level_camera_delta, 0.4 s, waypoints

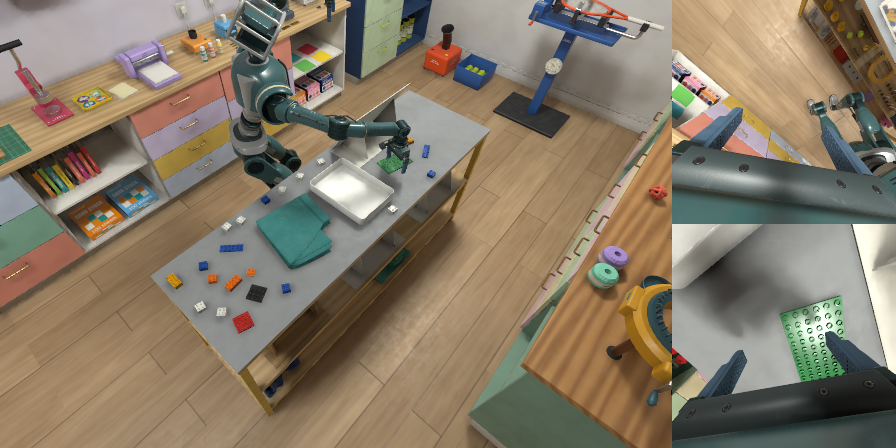R 298 1255 1321, 1 100 1, -51 0 86, 110. L -20 912 2099, -1 100 -1, -15 -1 -99, 110. Base. Camera 2114, 1 80 60, 100 -1 0

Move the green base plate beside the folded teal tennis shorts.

R500500500 L501500500 B533526501
